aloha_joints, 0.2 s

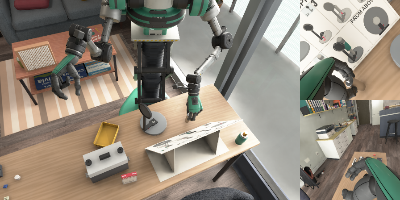R joints 47 13 6 102 -4 -90 70, 622 -348 496, 69 30 -66, 41 -91 1, 27, tips 15 26 125, 24 67 126, 7 68 126, -10 40 66, -21 39 59. L joints 13 39 -42 105 7 -63 56, 448 180 61, 0 0 -100, -99 -10 0, 18, tips 16 -31 124, 24 -65 125, 7 -63 125, -9 -40 59, -21 -40 53. Torso joints 363. Base. Camera 1107 -125 1109, -59 7 -80, 5 100 4
[0.234, 0.685, -0.739, 1.835, 0.117, -1.104, 0.976, 0.19, 0.016, -0.031, 0.124, 0.024, -0.065, 0.125, 0.007, -0.063, 0.125, -0.009, -0.040, 0.059, -0.021, -0.040, 0.053, 0.816, 0.230, 0.105, 1.781, -0.067, -1.577, 1.223, 0.28, 0.015, 0.026, 0.125, 0.024, 0.067, 0.126, 0.007, 0.068, 0.126, -0.010, 0.040, 0.066, -0.021, 0.039, 0.059, 0.363, 0.000, 0.000, 0.000]

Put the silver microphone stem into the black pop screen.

[0.245, 0.701, -0.718, 1.900, 0.146, -1.168, 0.966, 0.04, 0.016, -0.042, 0.121, 0.023, -0.060, 0.124, 0.006, -0.058, 0.123, -0.009, -0.041, 0.058, -0.021, -0.041, 0.052, 0.816, 0.230, 0.106, 1.781, -0.067, -1.578, 1.223, 0.29, 0.015, 0.026, 0.124, 0.024, 0.067, 0.126, 0.007, 0.069, 0.125, -0.010, 0.040, 0.066, -0.021, 0.039, 0.059, 0.363, 0.000, 0.000, 0.000]
